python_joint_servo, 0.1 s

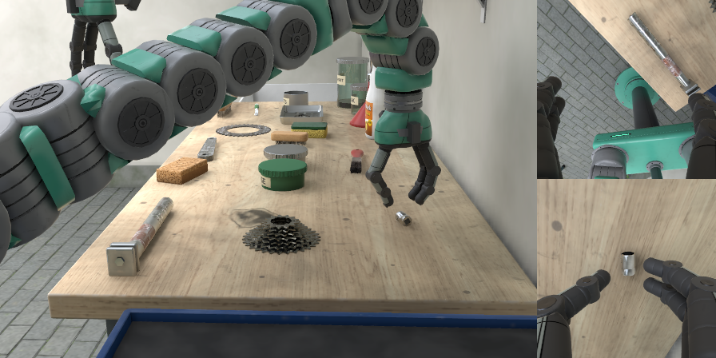R joints -3 23 9 0 -6 35 21, 809 -358 52, 5 -1 -100, 80 -59 5, 34, tips 0 -26 145, 12 25 147, -12 26 146. L joints -15 6 -2 16 4 33 95, 531 49 253, 0 0 -100, -22 -98 0, 126, tips 0 75 145, 12 -74 147, -12 -74 147. Camera -90 -794 379, 75 60 -29, 62 -78 -2
right.servo_j([-0.053, 0.403, 0.151, 0.008, -0.107, 0.610, 0.373])
right.gripper.move(0.034)
right.move_thumb(0.000, -0.026, 0.145)
right.move_index(0.012, 0.025, 0.147)
right.move_middle(-0.012, 0.026, 0.146)
left.servo_j([-0.268, 0.101, -0.038, 0.277, 0.074, 0.577, 1.652])
left.gripper.move(0.126)
left.move_thumb(0.000, 0.075, 0.145)
left.move_index(0.012, -0.074, 0.147)
left.move_middle(-0.012, -0.074, 0.147)

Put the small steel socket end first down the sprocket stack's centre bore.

right.servo_j([0.033, 0.430, 0.097, -0.017, -0.058, 0.632, 0.390])
right.gripper.move(0.028)
right.move_thumb(0.000, -0.021, 0.144)
right.move_index(0.012, 0.021, 0.146)
right.move_middle(-0.012, 0.022, 0.145)
